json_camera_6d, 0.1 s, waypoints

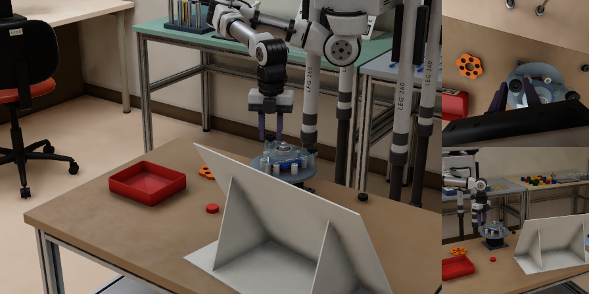R 130 -31 1734, 2 91 41, 98 6 -17, 32. Base. Camera 1591, -1 -92 -40
{"arm": {"position": [0.130, -0.031, 1.734], "rotation": [0.182, -0.402, 0.897, 0.983, 0.057, -0.174], "gripper": 0.032}, "base": [0.000, 0.000, 0.000]}

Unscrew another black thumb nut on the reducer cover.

{"arm": {"position": [0.130, -0.030, 1.734], "rotation": [0.820, -0.244, 0.517, 0.572, 0.319, -0.756], "gripper": 0.031}, "base": [0.000, 0.000, 0.000]}
